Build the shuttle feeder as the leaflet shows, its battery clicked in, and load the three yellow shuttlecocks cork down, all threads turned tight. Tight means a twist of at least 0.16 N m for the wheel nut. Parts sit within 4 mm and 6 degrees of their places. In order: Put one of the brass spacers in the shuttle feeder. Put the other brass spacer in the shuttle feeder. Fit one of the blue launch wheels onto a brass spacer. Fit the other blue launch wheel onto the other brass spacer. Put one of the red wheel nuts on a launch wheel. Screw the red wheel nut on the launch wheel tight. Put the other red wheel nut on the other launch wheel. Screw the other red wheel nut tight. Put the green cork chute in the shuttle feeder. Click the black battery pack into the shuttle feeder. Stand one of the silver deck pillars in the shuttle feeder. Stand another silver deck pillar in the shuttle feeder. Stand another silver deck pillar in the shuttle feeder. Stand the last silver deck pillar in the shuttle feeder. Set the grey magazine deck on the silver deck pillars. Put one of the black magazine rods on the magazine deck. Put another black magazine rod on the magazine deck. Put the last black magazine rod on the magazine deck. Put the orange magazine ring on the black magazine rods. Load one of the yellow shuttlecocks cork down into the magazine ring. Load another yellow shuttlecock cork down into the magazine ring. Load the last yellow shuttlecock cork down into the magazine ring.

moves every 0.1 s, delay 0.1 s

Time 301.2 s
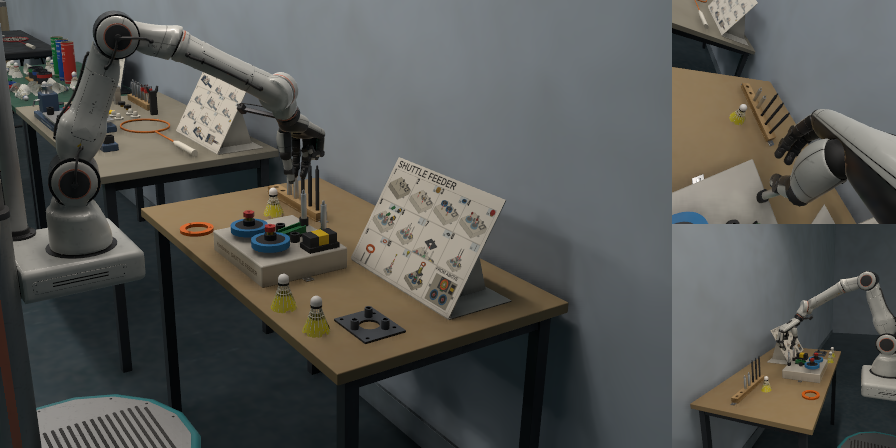C520 R471668814501600501537498593027t522542676i534591678m509591678r486557594l470556585e374565746

R482504552
R486504552501500500500
R489505553
R492505554501500500500
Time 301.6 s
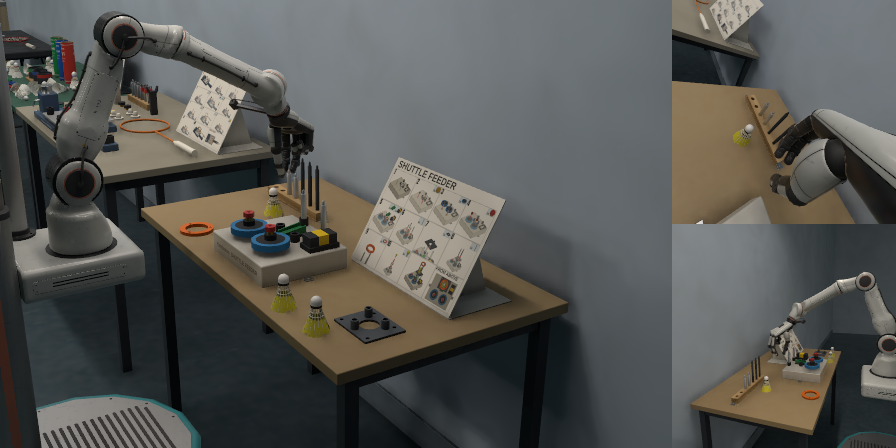C520 R464671837500600501537499593027t522542676i534591678m509591678r486557594l470556585e376567754

R495504555
R498504555
R499504555501500499500
R501505554
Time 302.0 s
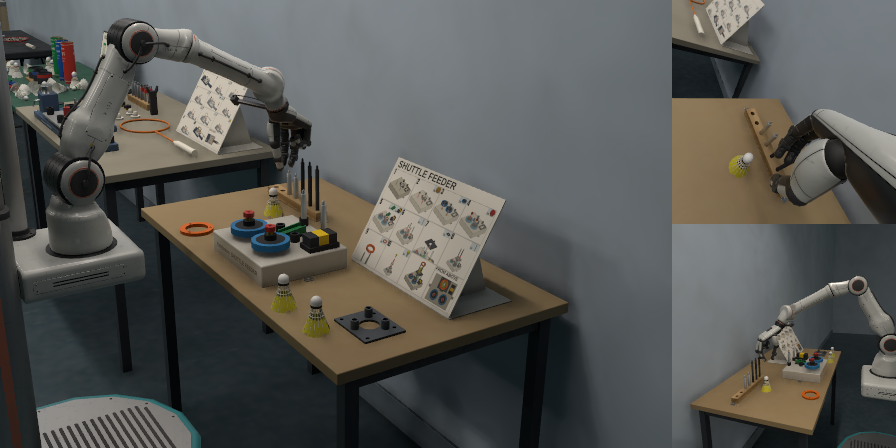C520 R463673858499600500537500593027t522542676i534591678m509591678r486557594l470556585e380571762

R502506555501500499500
R502509553
R502513551
R502519542
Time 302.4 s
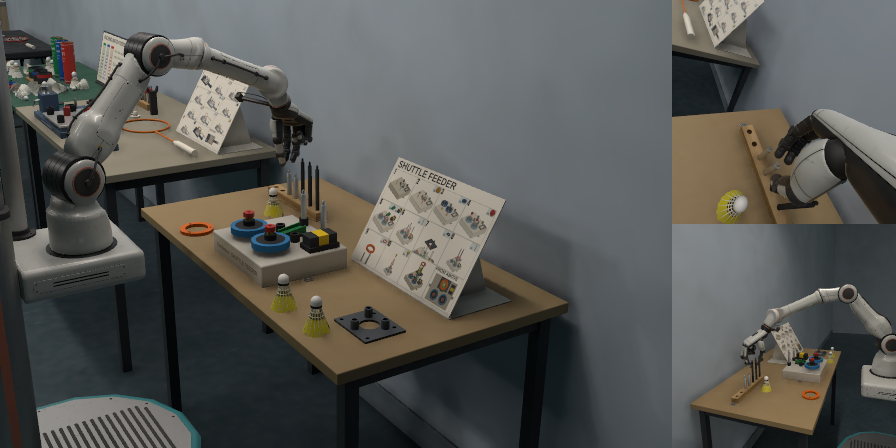C520 R463678884499600499537501593027t522542676i534591678m509591678r486557594l470556585e388584780

R502525532501500499500
R502528519
R502528508
R501522501
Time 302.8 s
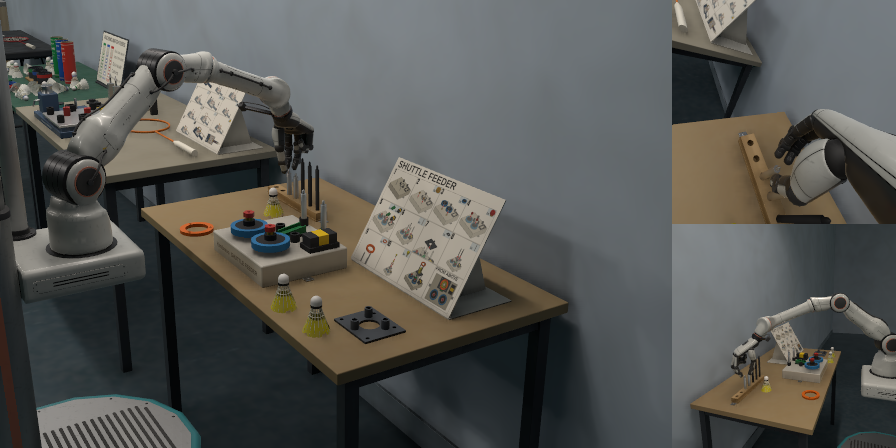C520 R463689894500600499536501593027t522542676i534591678m509591678r486557594l470556585e391593788

R501514499
R501507498
R501501498501500500500
hold
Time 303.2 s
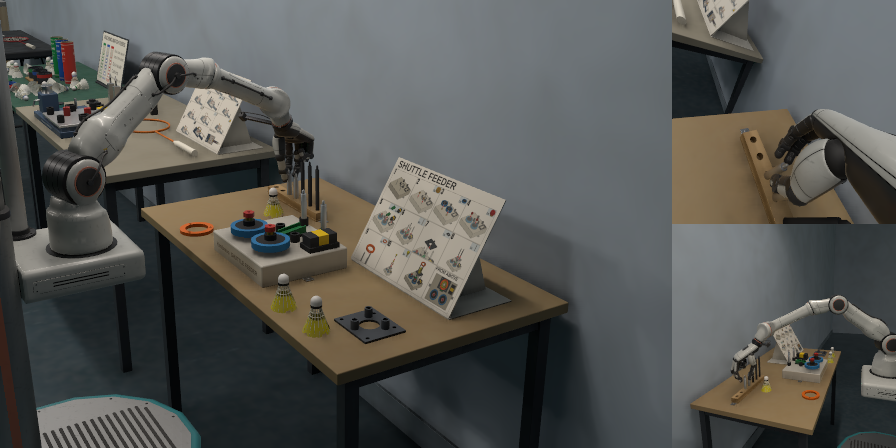C520 R463694895500600500536500593027t522542676i534591678m509591678r486557594l470556585e392595788

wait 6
R500499498
hold
hold
hold
R500500498t500504500i500495500m500496500
hold
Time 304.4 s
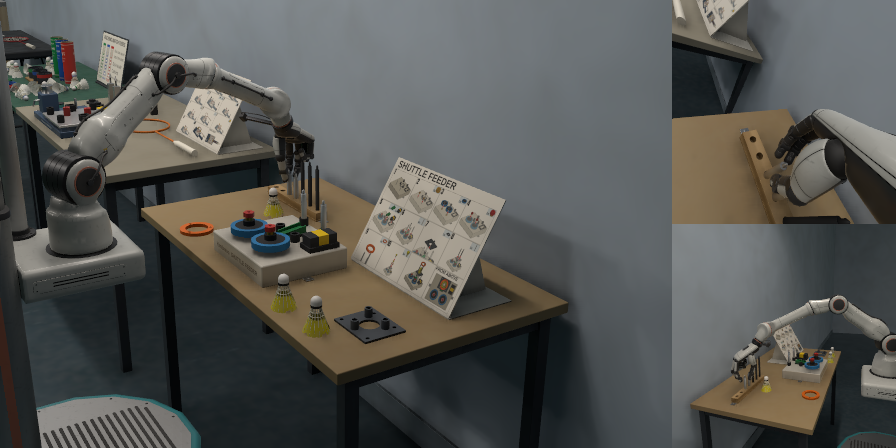C520 R464694894500600500536500593027t522542676i534591678m509591678r486557594l470556585e392594788

R500500498t500504500i500495500m500495500
Rt500504500i500495500m500495500
Ri500495500m500495500
Rt499503500i500495500m500495500
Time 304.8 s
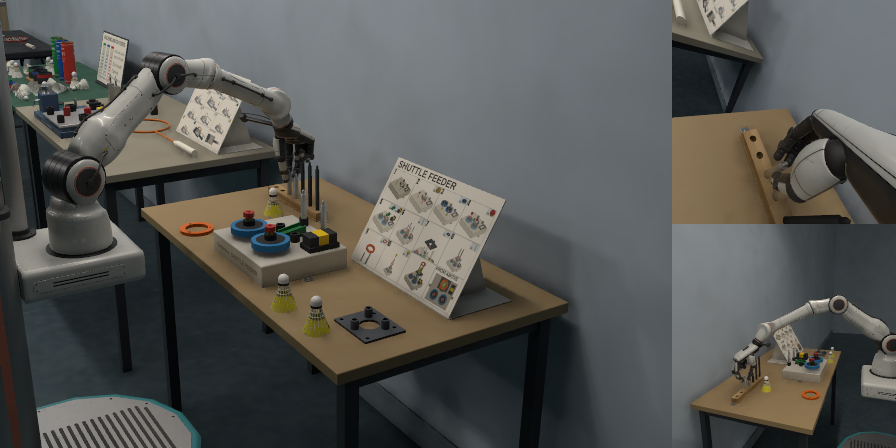C520 R464694894500600500536500593015t522548676i534584678m508584678r486557594l470556585e392595788

Rt499504500i500495500m500495500
Ri500495500m500495500
Rt500501500i500494500m500495500
Rt500502499i499499499m500499499
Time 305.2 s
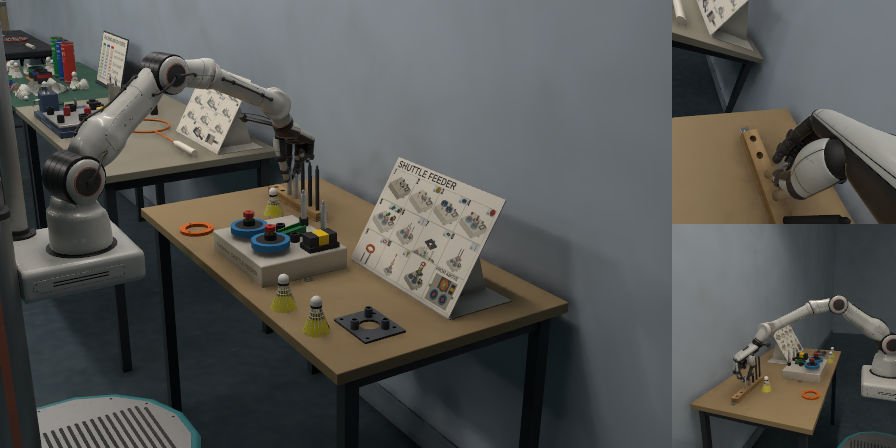C520 R464694894500600500536500593007t521550677i534579679m509579678r486557594l470556585e392595788

Rt501507498i499498499m500499499r500500498l500500498
R499496498t501511497i499498498m500498498r500500496l501500496
R499492499i499496498m500496498r500500496
R500485499t501510497i499495498m500495497r500500496l501501496
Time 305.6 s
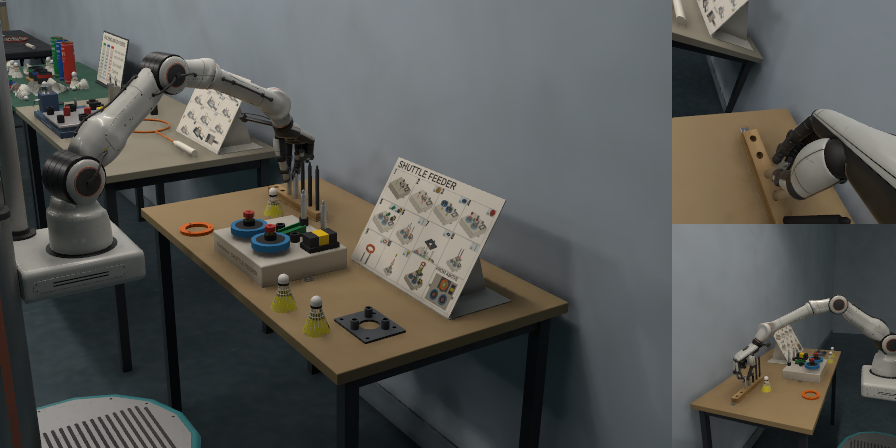C520 R464694894500600500536500593006t521552676i534579678m509579678r486557592l470556583e392594788

R500480499m500495498r500500496l501501496
R500474498r500501496
R499471496t501509498r500501496l500501497
R498464491r500501496l500501497
